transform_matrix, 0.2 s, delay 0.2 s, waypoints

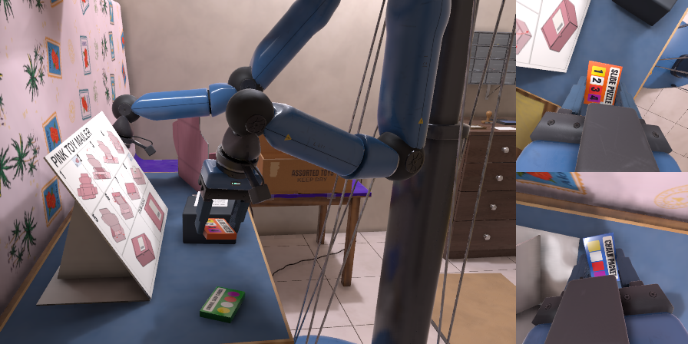R 682 -192 54, 28 11 -95, 34 -94 0, 49. L 409 239 136, 21 -25 -95, -96 -23 -15, 54. Base. Camera 455 959 467, -15 -94 -30, -99 15 3
right matrix: 0.896 0.343 0.283 0.682 0.326 -0.939 0.108 -0.192 0.303 -0.004 -0.953 0.054; gripper: 0.049
left matrix: 0.177 -0.963 0.205 0.409 -0.943 -0.226 -0.245 0.239 0.282 -0.150 -0.947 0.136; gripper: 0.054
base: 0.000 0.000 0.000

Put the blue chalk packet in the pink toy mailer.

right matrix: 0.961 0.188 0.203 0.608 0.179 -0.982 0.061 -0.215 0.210 -0.022 -0.977 0.100; gripper: 0.040
left matrix: 0.174 -0.964 0.202 0.409 -0.944 -0.221 -0.245 0.240 0.281 -0.148 -0.948 0.137; gripper: 0.045
base: 0.000 0.000 -0.001
